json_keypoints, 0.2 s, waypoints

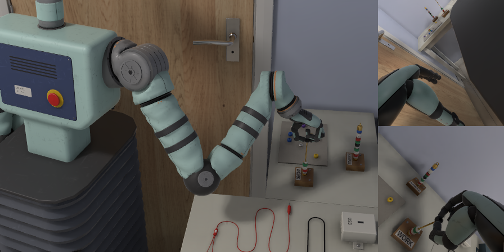R 239 -608 129, 0 0 -100, 25 -97 0, 3, tips 15 27 91, 16 49 92, 6 37 56. L 249 60 81, 0 0 -100, -42 91 0, 81, tips 13 10 103, 18 -89 104, 3 -90 105. Base. Camera -1061 -901 1102, 74 36 -57, 42 -91 -4
{"right": {"points": [238.2, -608.4, 248.6, 235.6, -597.0, 128.6, 241.4, -619.8, 128.6], "thumb": [14.9, 27.0, 90.7], "index": [15.9, 48.7, 91.8], "middle": [5.7, 37.4, 55.7]}, "left": {"points": [249.0, 60.3, 201.3, 227.7, 105.9, 81.3, 269.9, 14.5, 81.3], "thumb": [12.8, 10.4, 103.3], "index": [17.8, -89.1, 104.3], "middle": [3.4, -89.5, 105.2]}, "base": [0.0, 0.0, 0.000]}

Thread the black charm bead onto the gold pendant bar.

{"right": {"points": [237.5, -608.8, 232.2, 235.2, -598.8, 112.2, 240.3, -618.7, 112.3], "thumb": [14.8, 29.1, 89.2], "index": [15.4, 46.5, 90.9], "middle": [5.8, 37.4, 55.6]}, "left": {"points": [248.1, 60.8, 201.4, 226.9, 105.8, 81.2, 269.9, 14.9, 81.6], "thumb": [12.7, 10.3, 103.3]}, "base": [0.7, -0.5, 0.001]}
